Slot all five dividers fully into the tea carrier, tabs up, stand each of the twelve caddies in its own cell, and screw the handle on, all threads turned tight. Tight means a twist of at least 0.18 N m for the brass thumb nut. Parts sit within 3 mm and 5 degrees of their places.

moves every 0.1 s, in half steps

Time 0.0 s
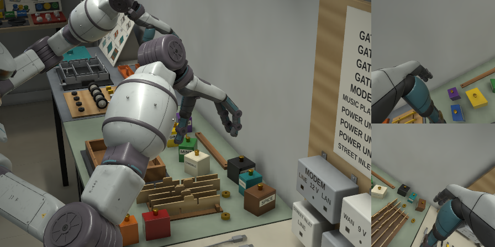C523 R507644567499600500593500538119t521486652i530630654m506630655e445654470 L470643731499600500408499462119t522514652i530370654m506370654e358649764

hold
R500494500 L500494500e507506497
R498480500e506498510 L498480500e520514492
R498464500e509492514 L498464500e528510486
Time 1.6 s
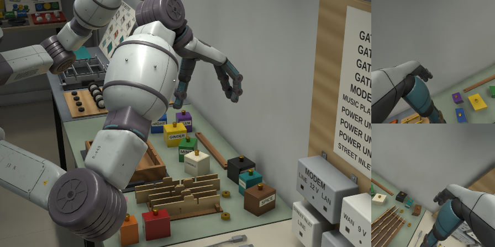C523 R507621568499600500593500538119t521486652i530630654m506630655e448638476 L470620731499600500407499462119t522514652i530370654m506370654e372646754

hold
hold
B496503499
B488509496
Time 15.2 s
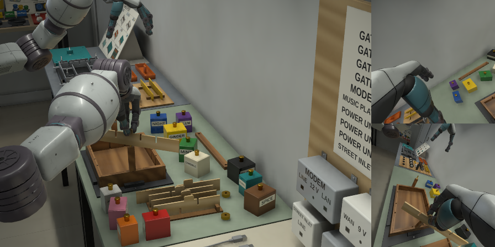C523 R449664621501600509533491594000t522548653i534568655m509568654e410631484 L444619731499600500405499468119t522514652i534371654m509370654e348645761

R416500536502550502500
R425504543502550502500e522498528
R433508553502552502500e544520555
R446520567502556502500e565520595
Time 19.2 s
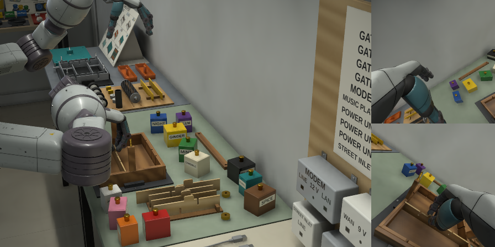C523 R434698662509600501594491533000t522548653i534568655m509568654e436645541 L444619731499600500405499468119t522514652i534371654m509370654e348645761

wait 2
Rt501508497i499497499m500496498
Rt500503499i500499499m500499499
Rt500499500i500501500m500501500
hold
Rt500499500i500501500m500501500
Rt500499500i500501500m500501500
Rt500497500i500503500m500503500
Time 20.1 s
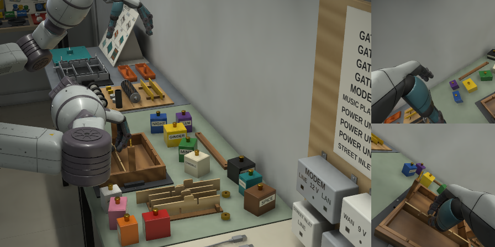C523 R434698662509600501594491533003t521546653i534570655m509570655e436645541 L444619731499600500405499468119t522514652i534371654m509370654e348645761

Rt500496500i500503500m500503500
Rt500497500
hold
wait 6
R500498500
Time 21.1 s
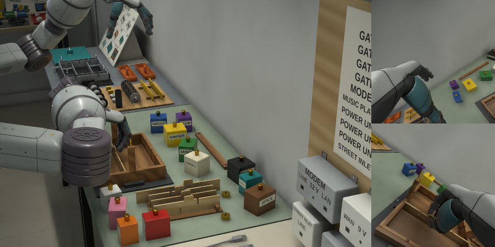C523 R434698662509600501594491533010t521543653i534573654m509573655e436645541 L444619731499600500405499468119t522514652i534371654m509370654e348645761

R500482500
R502464498e502474500
R512448486500510500500
R525440469500522500500
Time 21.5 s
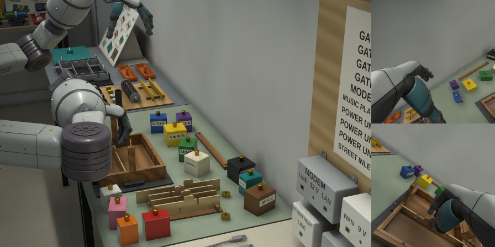C523 R435693661509600501594491532010t521543653i534573654m509573655e436641540 L444620731499600500405499468119t522514652i534371654m509370654e348645761

R544440448500538500500
R561448428500554500500e497462479
R571458420500560500500e494424475
R571464418498562500500e491390480
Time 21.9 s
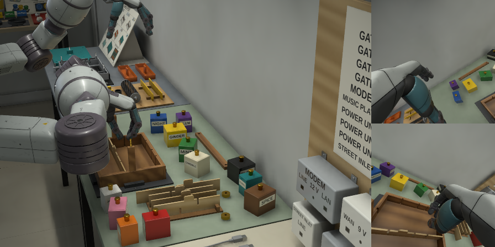C523 R447680647509600499600491495010t521543653i534573654m509573655e435632535 L444619731499600500405499468119t522514652i534371654m509370654e348645761

R573468416498564500500e487374482 Le500502500
R574476414498566500500e481380491
R578478413498566498500e476384496
R578486413498566498500e473390502
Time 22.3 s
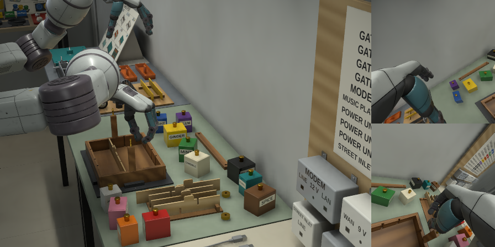C523 R463675628507600495586491449010t521543653i534573654m509573655e431606531 L444619731500600500405500468119t522514652i534371654m509370654e348645761

R578496411498566500500e478418509
R578502413498566500500e486446512
R576522414498564500500e499488510
R571540420498560498500e509522507
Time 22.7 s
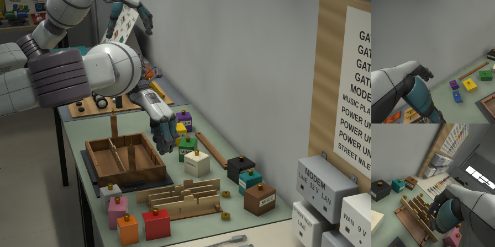C523 R479676609504600492552491415010t521543653i534573654m509573655e428595532 L444619731500600500405500468119t522514652i534371654m509370654e348645761

R558564436496548497500
R541576454498534500500
R522566475498518500500
R508544489498508498500
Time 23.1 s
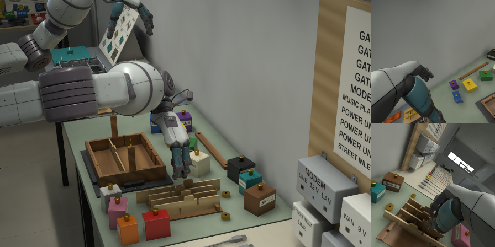C523 R488690599502600490528490404010t521543653i534573655m509573655e431605533 L444620731499600500405499468119t522514652i534371654m509370654e348645761

R500522498
hold
hold
hold
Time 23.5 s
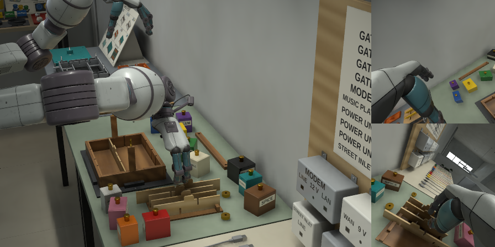C523 R488692598502599490527490404010t521543653i534573655m509573655e432606534 L444619731499600500405499468119t522514652i534371654m509370654e348645761

R500510500e500498502
R500518498e501502504
R500522498
R500522500
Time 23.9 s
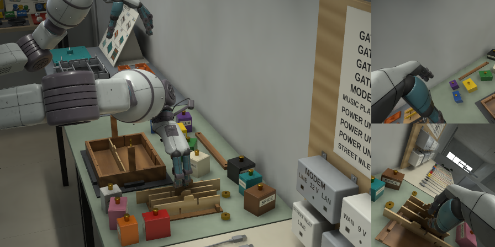C523 R488696598502599490527489404010t521543653i534573655m509573655e432607534 L444619731499600500405499468119t522514652i534371654m509370654e348645761

R500522500
R500518498
R500510498
R500504500
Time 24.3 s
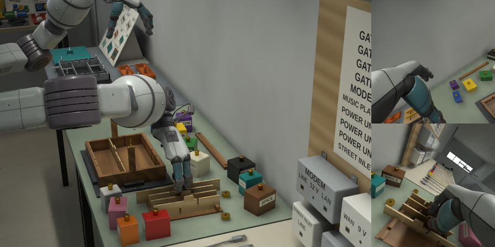C523 R488699598502599490527489404010t521543653i534573655m509573655e432609534 L444619731499600500405499468119t522514652i534371654m509370654e348645761

hold
hold
Rt500504500i500497500m500497500
Rt500506500i500495500m500495500
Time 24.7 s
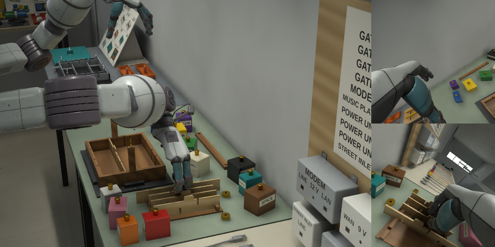C523 R488700598502599490527489404009t521543653i534573655m509572655e433609534 L444619731499600500405499468119t522514652i534371654m509370654e348645761

hold
Rt500505500i500495500m500495500
Rt500501500i500498500m500499500
Rt500505498i499498499m500498499
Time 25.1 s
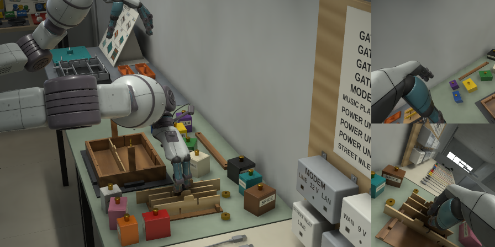C523 R488699598503599490527489404001t521547654i534569655m509568655e432609534 L444619731499600500405499468119t522514652i534371654m509370654e348645761

Rt501509497i499497499m500497498
Rt501511496i499496498m500496497
R500490500
R500474500t501510497i499495498m499495498
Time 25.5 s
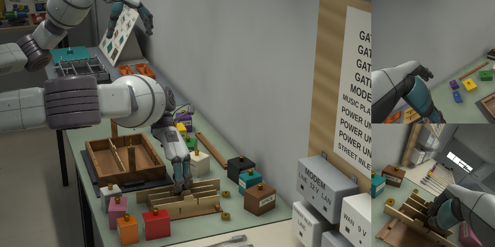C523 R488699598502599490527489404000t521548653i534568655m509568654e432609534 L444620731499600500405499468119t522514652i534371654m509370654e348645761

R500458500e493474495
R500450500
R497448504500494500500
R493446509500488500500
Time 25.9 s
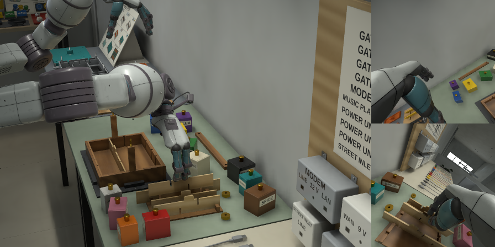C523 R488690598503599490527490404000t521548653i534568654m508568655e431604533 L444619731499600500405499468119t522514652i534371654m509370654e348645761

R485450520500474500500
R474458539500454500500e485464482
R464470551500438500500e484464483
R459478555500434498500e483472475
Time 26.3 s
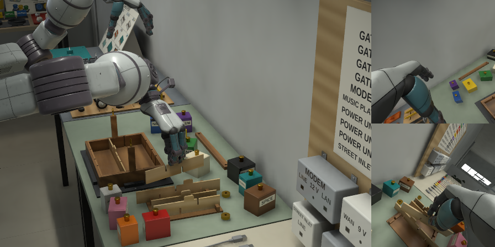C523 R484680604505599491551490415000t521548653i534568654m508568655e428597530 L444619731499600500405499468119t522514652i534371654m509370654e348645761

R459486555502432498500e484482469
R462490553502432500500e485488465
R462490553502432500500e485492463
R461494555504432501500e486500461
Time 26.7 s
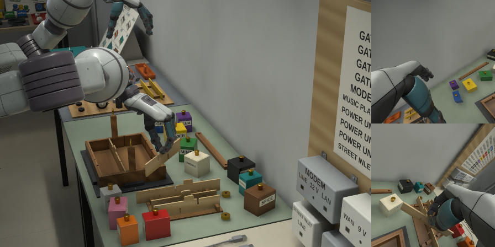C523 R476677616509599494586489451000t521548653i534568654m508568655e425593524 L444619731499600500405499468119t522514652i534371654m509370654e348645761

R461496555504432501500e486504457
R462496553504432501500e488510462
R464496553504432501500e488510460
R464500553504432501500e490514462
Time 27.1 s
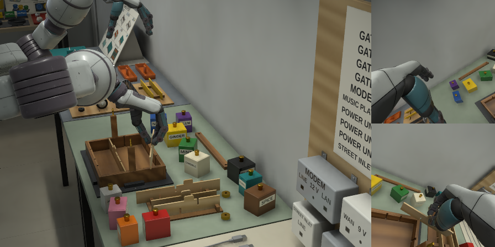C523 R467676630510599501599490506000t521548653i534568654m508568655e422594516 L444619731499600500405499468119t522514652i534371654m509370654e348645761

R464500553506432501500e491516468
R463502555506432503500e492514471
R465502555504432503500e497516479
R465502555504430503500e500514488
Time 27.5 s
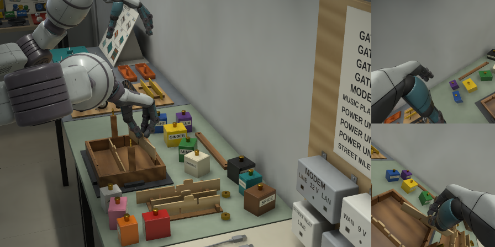C523 R459676641508600506587490548000t521548653i534568654m508568655e421596512 L444619731499600500405499468119t522514652i534371654m509370654e348645761

R465504555504430503500e504508503
R466506554504432503500e508504515
R468506554503434505500e513508522
R470508552503438505500e520530525
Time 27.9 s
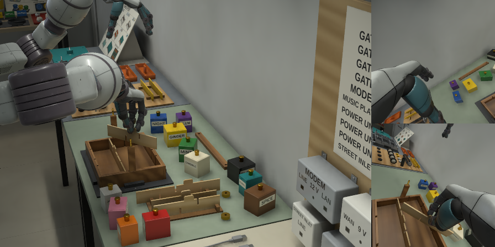C523 R450677654502600509547491588000t521548653i534568654m508568655e423597515 L444619731499600500405499468119t522514652i534371654m509370654e348645761

R472508550504442503500e529562525
R472510550504442503500
R473512548503440505500
R470516550501440504500
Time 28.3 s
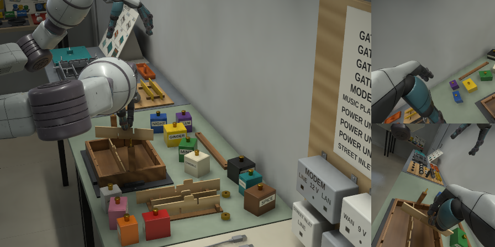C523 R444679664498599510510490599000t521548653i534568654m508568655e429610523 L444619731499600500405499468119t522514652i534371654m509370654e348645761

R470520550501442504500e531568565
R476520541499456504500e523554560
R486520526500472502500e514536541
R492514511500486502500
